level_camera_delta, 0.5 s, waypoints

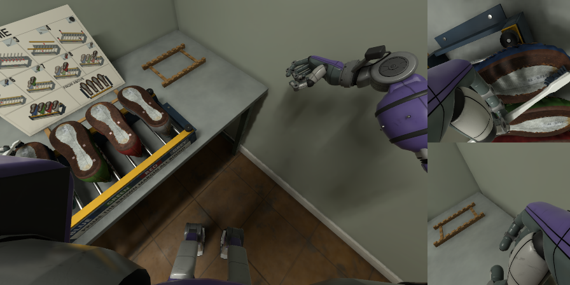R 228 343 391, -82 57 -5, -2 5 100, 13, tips 17 27 107, 17 67 108, 6 44 74, -10 40 66. L -526 361 154, 67 27 69, -17 -85 49, 0, tips 15 -38 124, 20 -53 125, 4 -52 125, -13 -52 121. Base. Head 6 63. Camera 536, 0 89 45, 100 0 0

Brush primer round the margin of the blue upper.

R500500500500500499500t500500500i500500500m500500500r500500500 L495505463500499500500t503465481i499523488m501508496r500502499 B500500500 E500496
